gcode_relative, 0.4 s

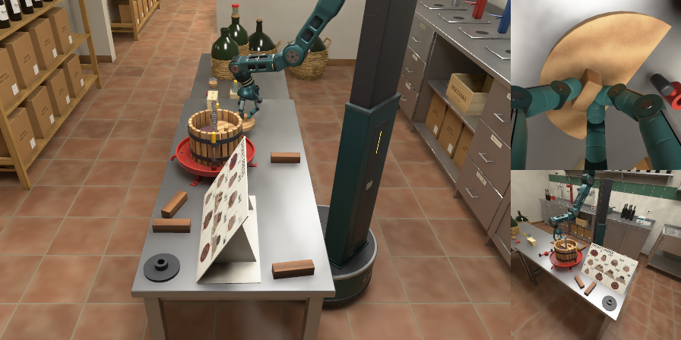R 431 153 95, 12 14 -98, 66 73 18, 8, tips 0 -24 152, 5 3 152, -6 3 152. Base. Camera -793 1388 982, 56 -61 -57, -72 -69 2

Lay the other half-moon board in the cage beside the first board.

G91 G1 X26.0 Y33.3 Z52.4 A3.7 B2.4 C24.0 S9.5
